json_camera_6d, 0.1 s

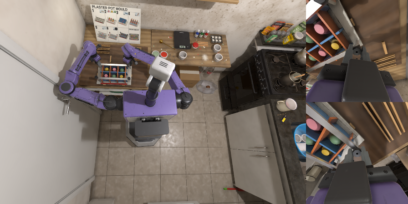R -206 -330 1216, -10 27 96, 58 -77 27, 26. L -477 -336 1191, -10 27 96, -77 -63 10, 26. Base. Camera 1193, 10 -27 -96
{"right": {"position": [-0.206, -0.330, 1.216], "rotation": [-0.811, -0.579, 0.083, 0.577, -0.769, 0.274], "gripper": 0.026}, "left": {"position": [-0.477, -0.336, 1.191], "rotation": [-0.627, 0.730, -0.271, -0.772, -0.627, 0.098], "gripper": 0.026}, "base": [0.000, 0.000, 0.000]}

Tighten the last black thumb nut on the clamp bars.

{"right": {"position": [-0.205, -0.331, 1.216], "rotation": [-0.807, -0.584, 0.085, 0.583, -0.765, 0.273], "gripper": 0.000}, "left": {"position": [-0.477, -0.336, 1.191], "rotation": [-0.635, 0.724, -0.270, -0.767, -0.634, 0.101], "gripper": 0.000}, "base": [0.000, 0.000, 0.000]}
